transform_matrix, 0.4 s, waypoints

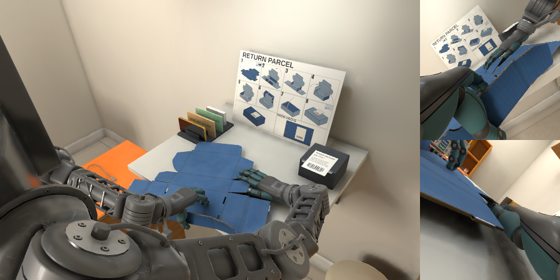R 615 -73 779, 13 45 -88, 3 89 45, 30, tips 57 103 75, 26 143 97, 4 153 102, -17 145 98. L 408 19 829, 34 1 -94, -94 1 -34, 70, tips 16 -4 125, 21 -90 125, 4 -88 125, -13 -87 122. Base. Camera 30 -448 1525, 58 57 -58, 66 -74 -8
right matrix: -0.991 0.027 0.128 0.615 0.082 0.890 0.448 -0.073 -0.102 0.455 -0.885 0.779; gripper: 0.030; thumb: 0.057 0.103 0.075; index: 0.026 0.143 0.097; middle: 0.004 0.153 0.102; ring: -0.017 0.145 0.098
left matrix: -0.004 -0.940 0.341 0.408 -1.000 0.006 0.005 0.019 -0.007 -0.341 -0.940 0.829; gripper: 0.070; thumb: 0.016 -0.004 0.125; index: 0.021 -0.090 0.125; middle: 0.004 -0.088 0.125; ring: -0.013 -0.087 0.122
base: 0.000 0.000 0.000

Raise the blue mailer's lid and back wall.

right matrix: -0.992 0.029 0.120 0.614 0.081 0.889 0.450 -0.073 -0.094 0.456 -0.885 0.780; gripper: 0.016; thumb: 0.045 0.109 0.070; index: 0.031 0.140 0.101; middle: 0.005 0.153 0.102; ring: -0.017 0.145 0.097
left matrix: -0.005 -0.942 0.337 0.406 -1.000 0.007 0.005 0.019 -0.007 -0.337 -0.942 0.818; gripper: 0.060; thumb: 0.016 -0.013 0.124; index: 0.020 -0.084 0.125; middle: 0.004 -0.086 0.124; ring: -0.013 -0.084 0.122
